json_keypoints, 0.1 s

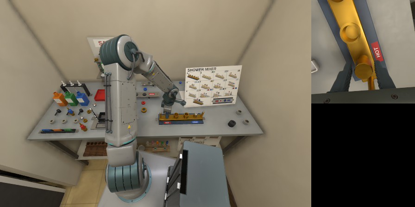R -33 -424 68, 0 0 -100, 1 100 0, 41. Base. Head -77 49. Camera -59 73 737, 14 -64 -75, -98 -22 0
{"arm": {"points": [-32.3, -423.5, 188.3, -32.9, -454.1, 68.4, -32.3, -393.4, 68.3]}, "base": [0.0, 0.0, 0.000], "head": [-1.351, 0.850]}

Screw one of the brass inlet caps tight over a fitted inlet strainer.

{"arm": {"points": [-32.5, -424.0, 188.4, -18.8, -450.8, 68.3, -46.8, -396.9, 68.4]}}
